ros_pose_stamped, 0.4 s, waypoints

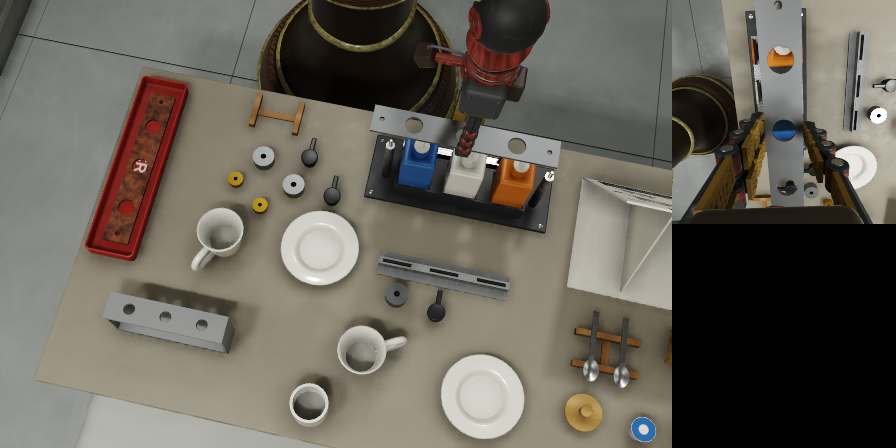R 433 447 205, 0 -1 -100, 93 38 0, 41. Camera 965 582 1221, -29 -19 -94, -57 82 0
pose: {position: {x: 0.4330, y: 0.4466, z: 0.2053}, orientation: {x: 0.559, y: 0.829, z: -0.003, w: 0.002}}
gripper: {position: 0.0412}

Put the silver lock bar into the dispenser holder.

pose: {position: {x: 0.4305, y: 0.4644, z: 0.1973}, orientation: {x: 0.559, y: 0.829, z: 0.003, w: 0.001}}
gripper: {position: 0.0342}
